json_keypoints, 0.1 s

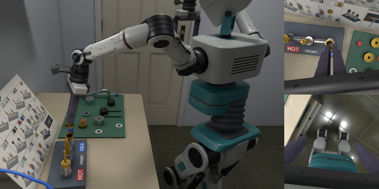R 302 40 362, 0 0 -100, 0 -100 0, 128. L 140 709 150, 3 23 -97, 99 -10 0, 7. Base. Camera -692 910 685, 76 -48 -45, -51 -86 6
{"right": {"points": [301.7, 40.1, 481.6, 301.7, 114.4, 361.8, 301.7, -33.6, 361.4]}, "left": {"points": [137.2, 682.1, 266.8, 153.6, 707.9, 150.0, 126.9, 710.7, 150.0]}, "base": [0.0, 0.0, 0.000]}

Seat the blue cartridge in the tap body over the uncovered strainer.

{"right": {"points": [302.0, 39.9, 481.5, 302.0, 114.0, 361.6, 302.0, -34.0, 361.4]}, "left": {"points": [131.9, 690.7, 263.4, 144.6, 718.5, 147.0, 124.7, 720.3, 146.9]}}
